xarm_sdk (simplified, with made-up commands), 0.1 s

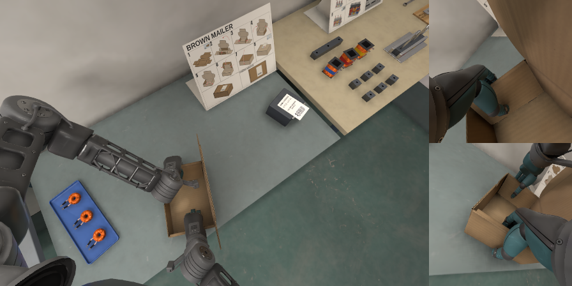R 173 94 798, -4 -3 -100, 79 61 -5, 35, tips 15 20 124, 21 70 124, 4 70 124, -12 66 122. L 326 234 822, -6 -5 -100, -81 -57 8, 36, tips 16 -21 124, 20 -72 125, 4 -73 125, -12 -70 122. Base. Head 26 69. Camera 210 24 1644, 33 16 -93, 44 -90 0
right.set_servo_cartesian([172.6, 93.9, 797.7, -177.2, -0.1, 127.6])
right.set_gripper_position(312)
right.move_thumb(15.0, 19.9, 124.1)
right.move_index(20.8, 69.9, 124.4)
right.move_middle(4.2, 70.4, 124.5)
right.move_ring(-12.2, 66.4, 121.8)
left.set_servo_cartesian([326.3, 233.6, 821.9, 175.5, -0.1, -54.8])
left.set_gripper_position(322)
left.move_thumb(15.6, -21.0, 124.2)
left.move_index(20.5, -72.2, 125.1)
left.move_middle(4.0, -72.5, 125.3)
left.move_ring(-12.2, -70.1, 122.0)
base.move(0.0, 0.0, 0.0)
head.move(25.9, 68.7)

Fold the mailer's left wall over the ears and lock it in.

right.set_servo_cartesian([171.5, 90.9, 790.8, -176.3, 0.4, 127.5])
right.set_gripper_position(259)
right.move_thumb(15.2, 24.6, 123.1)
right.move_index(20.9, 68.1, 124.3)
right.move_middle(4.2, 69.5, 124.4)
right.move_ring(-12.2, 66.3, 121.8)
left.set_servo_cartesian([327.2, 233.9, 820.8, 175.6, -0.1, -54.8])
left.set_gripper_position(163)
left.move_thumb(15.6, -27.0, 123.2)
left.move_index(20.5, -69.8, 125.1)
left.move_middle(4.0, -69.5, 125.3)
left.move_ring(-12.2, -67.8, 122.0)
base.move(0.1, -0.1, 0.0)
